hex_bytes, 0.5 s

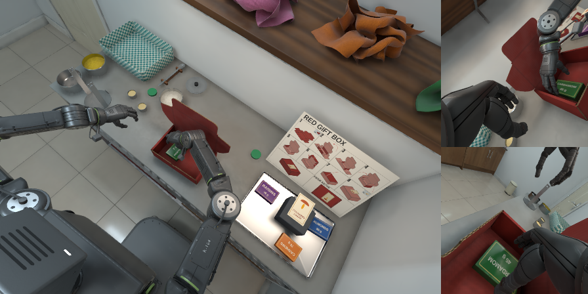R -126 907 398, 0 100 0, -84 0 55, 79, tips 12 -6 104, 17 85 105, 3 85 105, -10 85 102, -23 82 89. L -302 778 442, 21 96 16, -78 26 -57, 36, tips 13 -15 104, 18 -63 105, 3 -64 106, -10 -64 102, -23 -66 92. Base. Camera 967, 8 91 41, 100 -8 0

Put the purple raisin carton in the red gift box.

8144B353A8077F9B0B04B8008008008008008008008008008008008008008008008008008008008008008D6800800800800800800800800800800800800800800800800800800
